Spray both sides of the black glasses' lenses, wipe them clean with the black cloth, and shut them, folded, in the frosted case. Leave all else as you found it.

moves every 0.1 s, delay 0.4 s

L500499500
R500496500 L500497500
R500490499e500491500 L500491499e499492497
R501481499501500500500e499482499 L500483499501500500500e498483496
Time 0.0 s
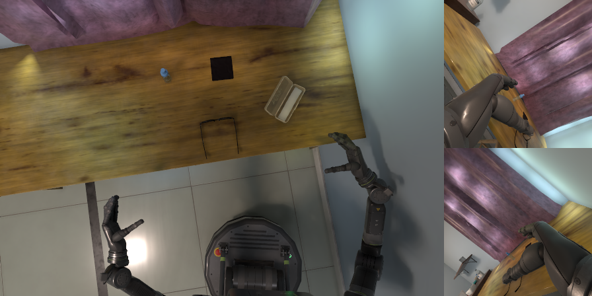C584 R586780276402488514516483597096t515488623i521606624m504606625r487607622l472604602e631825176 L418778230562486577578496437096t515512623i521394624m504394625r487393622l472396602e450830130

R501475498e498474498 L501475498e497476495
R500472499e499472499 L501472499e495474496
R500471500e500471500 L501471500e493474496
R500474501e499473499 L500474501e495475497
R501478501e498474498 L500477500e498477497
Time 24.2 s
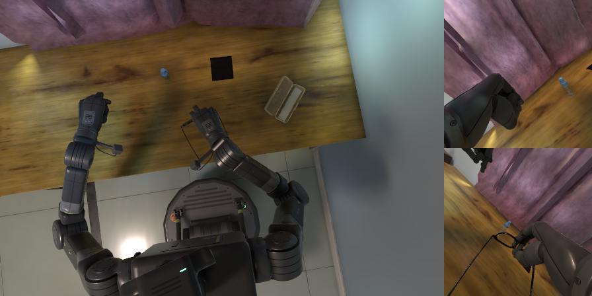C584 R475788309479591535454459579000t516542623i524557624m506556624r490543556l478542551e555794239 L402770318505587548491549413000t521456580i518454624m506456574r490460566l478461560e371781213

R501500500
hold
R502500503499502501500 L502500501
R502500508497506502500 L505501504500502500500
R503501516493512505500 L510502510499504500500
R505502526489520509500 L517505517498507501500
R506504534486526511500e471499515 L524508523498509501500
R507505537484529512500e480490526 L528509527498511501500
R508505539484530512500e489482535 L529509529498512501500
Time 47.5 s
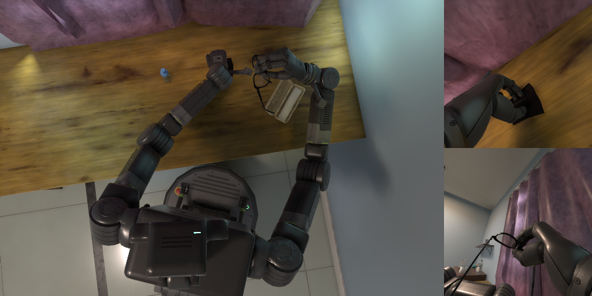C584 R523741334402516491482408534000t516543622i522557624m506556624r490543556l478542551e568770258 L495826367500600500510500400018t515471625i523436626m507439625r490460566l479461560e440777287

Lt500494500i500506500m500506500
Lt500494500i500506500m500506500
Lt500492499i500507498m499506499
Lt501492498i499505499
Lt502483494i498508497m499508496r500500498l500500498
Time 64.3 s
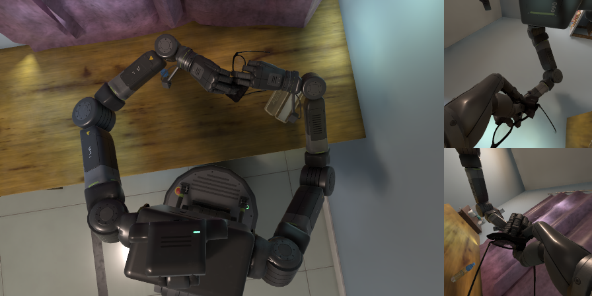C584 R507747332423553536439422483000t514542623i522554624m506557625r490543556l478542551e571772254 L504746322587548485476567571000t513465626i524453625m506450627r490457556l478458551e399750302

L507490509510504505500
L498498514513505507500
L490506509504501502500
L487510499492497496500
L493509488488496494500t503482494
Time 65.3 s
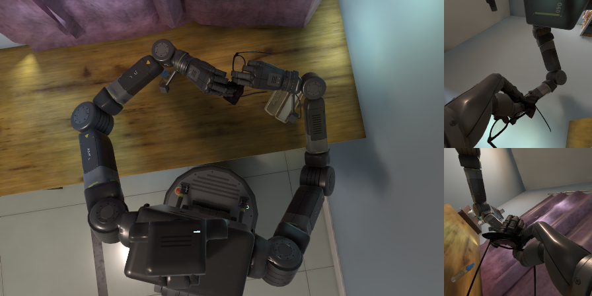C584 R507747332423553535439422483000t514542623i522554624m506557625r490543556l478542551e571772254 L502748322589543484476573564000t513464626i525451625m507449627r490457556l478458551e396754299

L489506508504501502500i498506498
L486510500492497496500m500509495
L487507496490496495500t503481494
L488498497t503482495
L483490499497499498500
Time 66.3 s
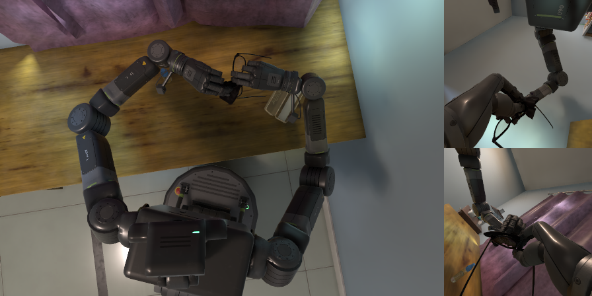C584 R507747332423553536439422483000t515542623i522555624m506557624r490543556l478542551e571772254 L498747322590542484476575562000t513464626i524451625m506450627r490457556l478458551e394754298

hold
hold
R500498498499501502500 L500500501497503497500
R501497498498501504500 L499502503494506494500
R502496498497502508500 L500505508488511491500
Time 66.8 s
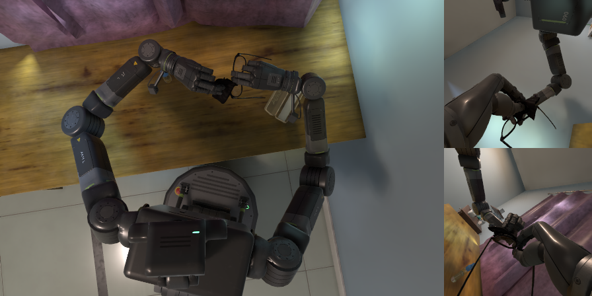C584 R507747332423553536439422483000t515542623i522555624m506556624r490543556l478542551e571772254 L493744322590539484477577560000t513464626i524451625m506449627r490457556l478458551e390753297

R502495498496503513500 L500506510483514489500
R502494497494504517500 L499505511479516489500t503481494
R503493497493504519500 L497503510477516491500t503479493i497508497m499510494
R503492496493504520500 L495501509475514492500t504477492i497509497m499512494
R502492496493504521500 L494501508474512492500t504475491i497510496m499513493
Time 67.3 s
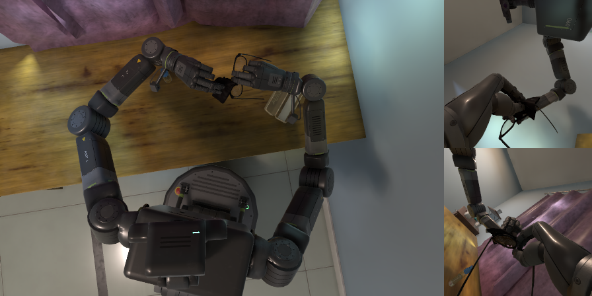C584 R507746332421549535443419486000t515542623i522555624m506556624r490543556l478542551e571774253 L493745323591531474487583555000t513464626i524451625m506449627r490457556l478458551e396756298

R501492496493504521500e483519484 L493500506473510492500t504473489i497511495m499514492
R501492496492505521500 L493499505473508492500t504471489i496512495m498515492
R502493496492505520500 L495496502473506491500
R501493496493504520500 L499493498473504491500t504478493i496508497m500512494
R501492496493504521500 L503490494474502491500t503483495i497505498m498510495
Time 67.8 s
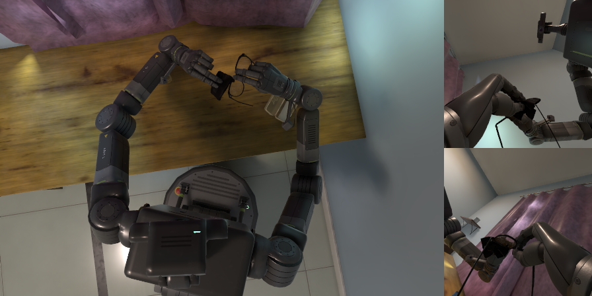C584 R508742331411526537472404499000t515542623i522555624m506556624r490543556l478542551e564784246 L491746328584500445512598517000t513463626i524451625m506449627r490457556l478458551e413763299

R500492496493505521500 L506489492475500491500i496506498
R500492496493505520500 L509489490476497490500
R500492496493505520500 L510490488476495491500t503482494
R501492496492504521500 L509490487476494491500t504480493i497508497m499511494
R500492496492504521500e467510485 L509490486476492492500t503483495i498507498m499510495
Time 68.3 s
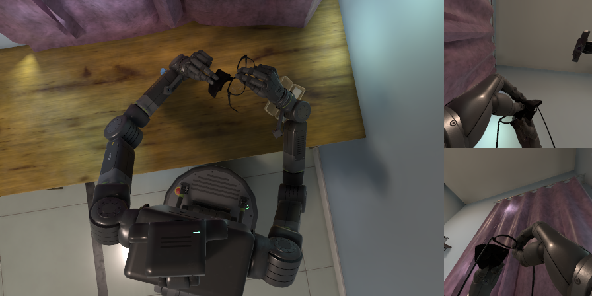C584 R509738330409499542507401513000t515542623i522555624m506556624r490543556l478542551e553793238 L490742329575462447526592471000t513463626i525452625m508449628r490457556l478458551e415774291

R501491496493505521500e471508485 L508490485477490492500
R500491496493505520500e474506486 L507491484478488493500t503483495
R500492496494504518500e476503487 L506493484480486492500
R500494497494503516500e477502489 L505495485482485491500
R500495498496503511500e483501493 L504497488486488491500
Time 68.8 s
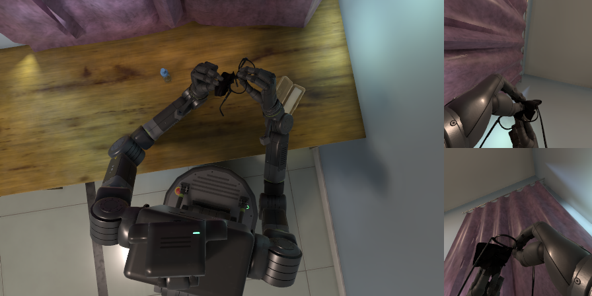C584 R510734328418474551542413524000t515542623i522555624m506556624r490543556l478542551e537799230 L494736325570433475543568440000t513463626i524451625m508449628r490457556l478458551e414788276

R500497498498502507500e489501496 L503499492491491493500
R499498500499501503500 L501500496495495496500
R499499500
hold
L500499500
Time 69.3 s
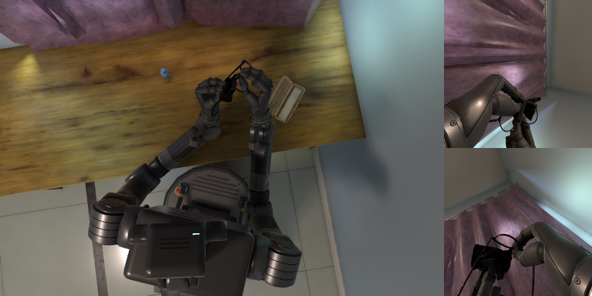C584 R510730327431458559567431529000t515542623i522555624m506556624r490543556l478542551e526801225 L496733319561422513564539434000t512464626i525452625m507449628r490457556l478458551e426800253

hold
hold
hold
R500499501
hold
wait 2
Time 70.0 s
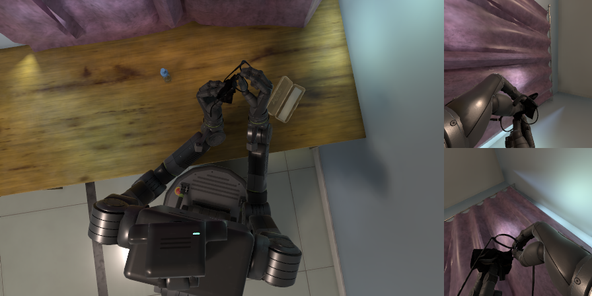C584 R510729327433457560569433529000t515542623i522555624m506556624r490543556l478542551e525801224 L496733318557420519568534435000t512464626i525452625m507449628r490457556l478458551e430801249

L505493502499499501500
L511487504498499502500
L514484505497499503500e511496507
L514485505497499503500e507496511
R500500500 L511487505e504496513
L507491503499501500500e502496511
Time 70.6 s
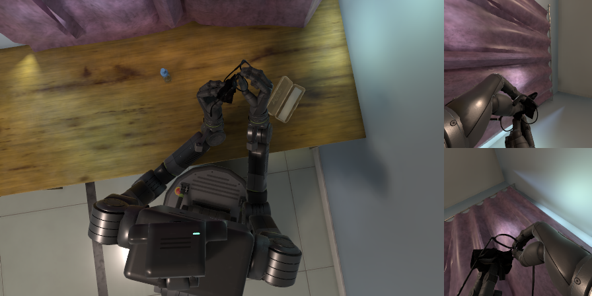C584 R510729327433457560569433529000t515542623i522555624m506556624r490543556l478542551e525801224 L497732319558421520569534436000t512464626i525452625m507449628r490457556l478458551e431801249

L507496496500504498500e498496511
L508500490501506496500
L510504491501501499500
L510505495499495503500e504500499
L504504503498490507500e498500501
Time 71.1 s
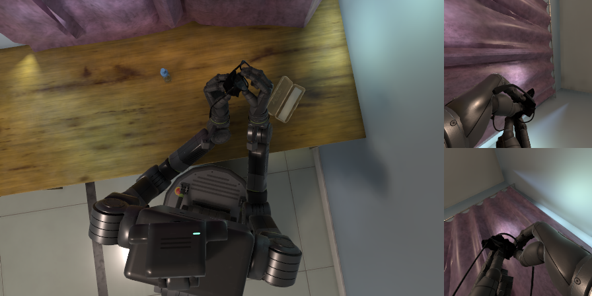C584 R510729327433457560569433529000t516542623i522556624m506556624r490543556l478542551e525801224 L503726321560423523568534435000t512464626i525452625m507449628r490457556l478458551e435799254

L497500509498490508500e494500502
L490495509500497503500
L489493505501506496500
L495494497502510492500
L503498491502509493500
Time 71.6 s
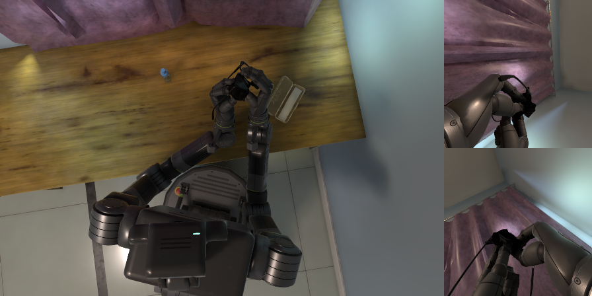C584 R510729327433457560569433529000t516542623i522557624m506556624r490543556l478542551e525801224 L507728319561424525569534436000t512464626i525452625m507449628r490457556l478458551e435799256

L509503490501503498500
L511506494499496503500
L505504503498490507500
L497500509498489508500
L490495509499497502500
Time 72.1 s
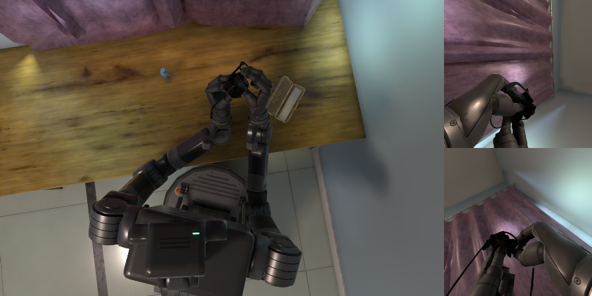C584 R510729328433457560569433529000t516542622i522557625m506556624r490543556l478542551e525801224 L504726320559422521567533434000t512464626i525452625m507449628r490457556l478458551e432798259

L489493505501506496500
L495494497502510492500
L503498491502509493500
L509503490501503498500
L511506494499496503500
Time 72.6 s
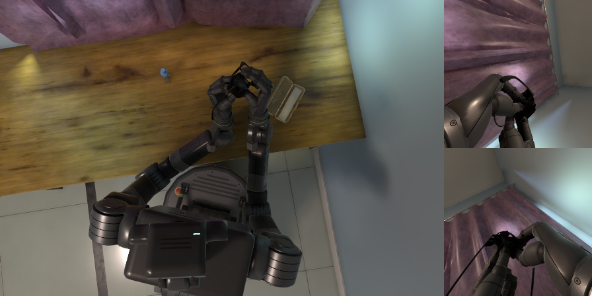C584 R510729327433457560569433529000t516542622i522557625m506556624r490543556l478542551e525801224 L505727321562427528570536439000t513464626i525452625m507449628r490457556l478458551e433798256

L505505502498490508500
L497500509498489509500
L491496511499493506500
L491495508499498501500
L497497500501504496500
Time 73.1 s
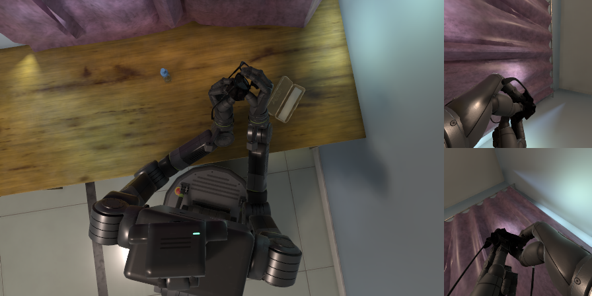C584 R510729327433457560569433529000t516542622i522557625m506556624r490543556l478542551e525801224 L506727318560423522567533434000t512464626i525452625m507449628r490457556l478458551e433798257

L503499493502507494500
L509503491501502498500
L510505494499496504500
L504503501498494505500
L496499506499496503500
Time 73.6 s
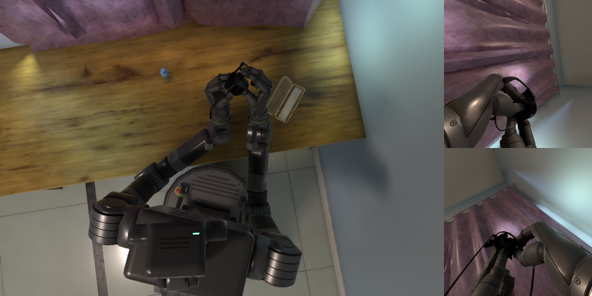C584 R510729328433457560569433529000t516542622i522557625m506556624r490543556l478542551e525801224 L504727322562427528570536439000t513464626i525452625m507449628r490457556l478458551e433798256

L491495508
L490494506500501499500
L496496500501505496500
L503499493502507494500
L509503491501503498500
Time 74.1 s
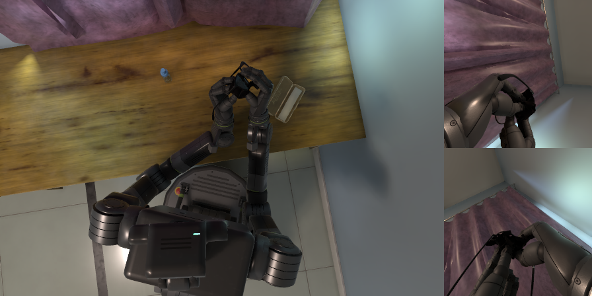C584 R510729327433457560569433529000t516542622i522557625m506556624r490543556l478542551e525801224 L506728320563428530571537440000t513464626i525452625m507449628r490457556l478458551e434799255

L510505494499496504500
L504503501498494505500
L496498506499496503500
L491495508
L489494507500500500500
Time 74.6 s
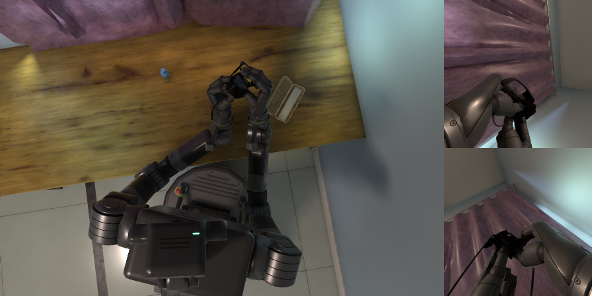C584 R510729327433457560569433529000t516542622i522557625m506556624r490543556l478542551e525801224 L506727320561425525569535437000t512464626i525452625m507449628r490457556l478458551e434798256

L491498503500501499500
L493502499
hold
L498501498
hold
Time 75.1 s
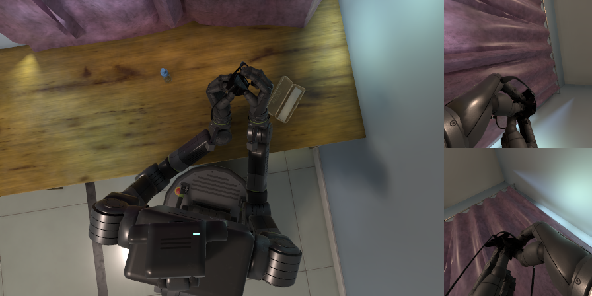C584 R510729328433457560569433529000t516542622i522557625m506556624r490543556l478542551e525801224 L504727322563428530571537440000t513464626i525452625m507449628r490457556l478458551e433799255

hold
hold
hold
hold
L500500501
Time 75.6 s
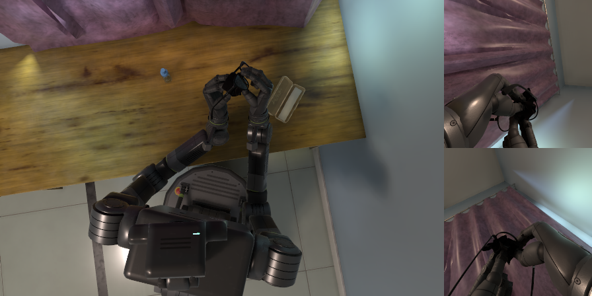C584 R510729327433457560569433529000t516542622i522557625m506556624r490543556l478542551e525801224 L502728321563428529571537440000t512464626i525452625m507449628r490457556l478458551e432799255

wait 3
L494509498499498502500
L489519498498496506500
L492523505495492512500
L501518514494489516500e496504490
L508512519493488517500e506502492
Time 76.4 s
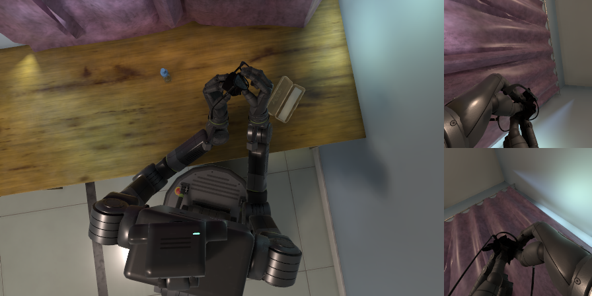C584 R510729327433457560569433529000t516542622i522557625m506556624r490543556l478542551e525801224 L502728322563428529571537440000t512464626i525452625m507449628r490457556l478458551e432799255

L512508520493490516500
L515500518495493511500
L516494515e515496510
L512490510e509495515
L508493506500499502500e504496512
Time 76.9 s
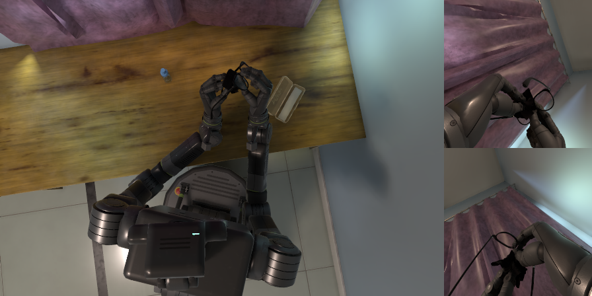C584 R510729327433457560569433529000t516542622i522557625m506556624r490543556l478542551e525801224 L501738327571444544570547446000t512464626i525452625m507449628r490457556l478458551e428801250

L507498501500497506500e503499501
L509503497499495510500e501500497
L510504492500499503500e498499502
L509502489501503494500e498498508
L501498495501505491500
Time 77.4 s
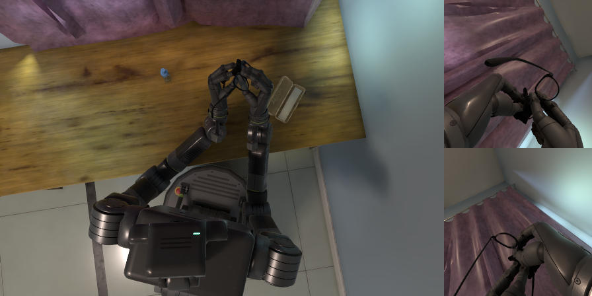C584 R510729328433457560569433529000t516543622i522556624m506557624r490543556l478542551e525801224 L508737333573454551569552449000t512464626i525452625m507449628r490457556l478458551e434800253

L494495502500503494500
L490494507500501498500
L492495508500499502500
L498500505500496507500
L505504499499494510500
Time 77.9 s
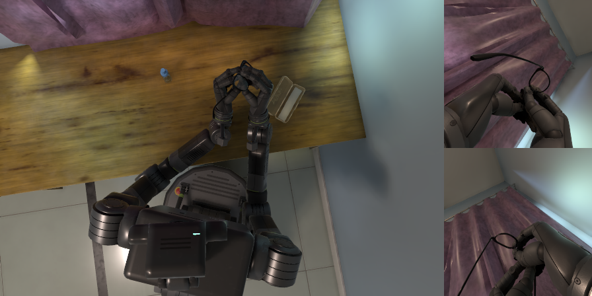C584 R510729327433457560569433529000t515543622i522556624m506557625r490543556l478542551e525801224 L511738331573454550568552449000t512464626i525452625m507449628r490457556l478458551e433799255

L509505493499498503500
L509502490500504494500
L502498494501505491500
L494495502
L490495509500498504500
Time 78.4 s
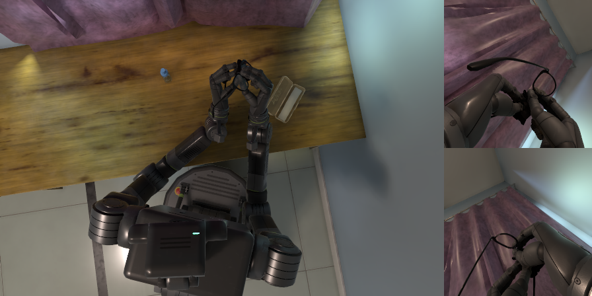C584 R510729328433457560569433529000t515543622i522556624m506557625r490543556l478542551e525801224 L509737333574458553567556451000t512464626i524452625m507449628r490457556l478458551e433799255

L492497512499494513500
L499502507499492516500
L507506500499494513500
L510506493500498503500
L508502489501503493500
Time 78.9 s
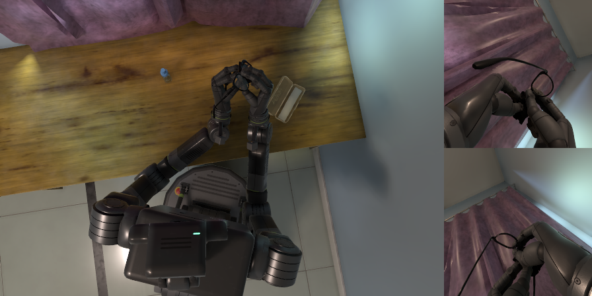C584 R510729327433457560569433529000t515543622i522556624m506557625r490543556l478542551e525801224 L510737332573453550569551448000t512464626i524452625m507449628r490457556l478458551e433799255

L501497492501507486500
L494493499501507485500
L490493507500502496500
L491496511499496509500
L498501507499493515500
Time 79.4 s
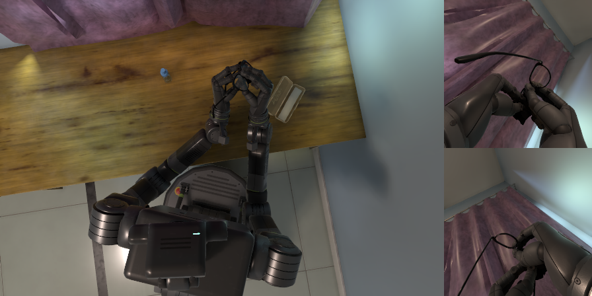C584 R510729327433457560569433528000t515543622i522556624m506557625r490543556l478542551e525801224 L512739332575464556564560453000t512464626i524452625m507449628r490457556l478458551e434800252

L506505500499494513500
L511506492500498503500
L509502489501503493500
L501497493501507486500
L493493500501507486500
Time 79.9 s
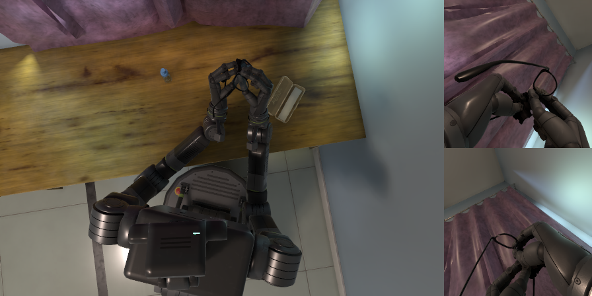C584 R510729328433457560569433529000t515543622i522556624m506557625r490543556l478542551e525801224 L509737335575463555565559452000t512464626i524452625m507449628r490457556l478458551e433800254

L490493507500502496500
L491497510499496508500e494500501
L498501506499493514500
L506505500500494513500
L510505493500498504500
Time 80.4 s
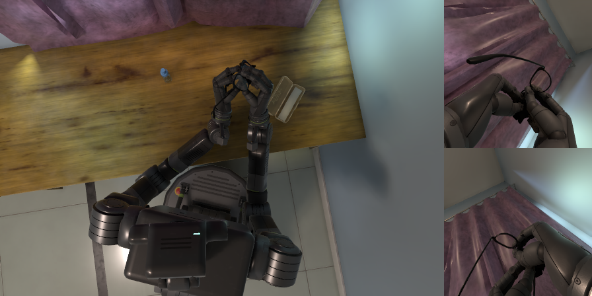C584 R510729327433457560569433529000t515543622i522556624m506557625r490543556l478542551e525801224 L511737332573456551568554449000t512464626i524452625m507449628r490457556l478458551e434799254

L509502489500503494500
L501497492501507486500
L494493498501508484500
L493494502501506489500
L497497501
